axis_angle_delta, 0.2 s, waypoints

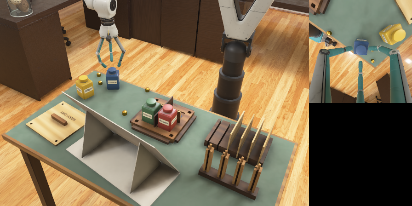R 227 -543 937, 0 0 -100, 2 -100 0, 59, tips 0 -36 199, 31 18 199, -31 18 199. Base. Camera 1285 149 1691, -71 -32 -62, -41 91 0

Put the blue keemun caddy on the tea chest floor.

position: -0.1 -0.4 -1.2; rotation: -0.99 0.10 -0.07 0.2; gripper: 6.0; thumb: 0.0 0.0 0.0; index: 0.0 0.0 0.0; middle: 0.0 0.0 0.0
base: 0.0 0.0 0.0
